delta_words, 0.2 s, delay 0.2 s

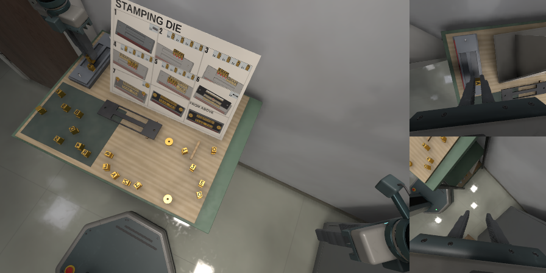R 344 512 -32, -1 100 1, 98 0 18, 50. L -315 627 502, 11 99 -5, 90 -12 -41, 15. Base. Camera 717, 10 94 34, 99 -10 0

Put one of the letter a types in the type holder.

R right 0 L right 1 down 21 away 1 tipaway 0 close 15 B500500500
